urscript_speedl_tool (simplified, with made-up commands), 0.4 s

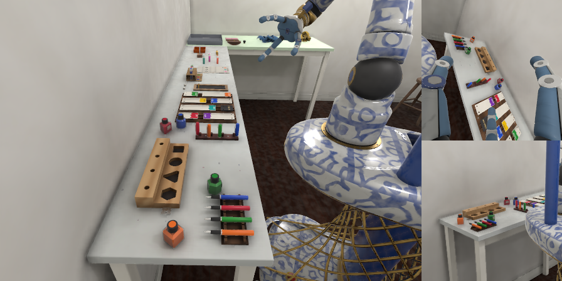R 207 155 800, -68 36 -64, -72 -13 68, 142, tips 0 -82 147, 71 41 147, -71 41 147. Base. Camera 471, 1 56 83, 100 -2 0

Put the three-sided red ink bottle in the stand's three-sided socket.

speedl(in_tool([0.012, 0.002, -0.005, 0.00, 0.00, 0.00]), a=5)
rq_move(7)
set_thumb([0.000, 0.017, 0.000])
set_index([-0.015, -0.007, 0.000])
set_middle([0.015, -0.007, 0.000])
set_base([0.000, 0.000, 0.000])
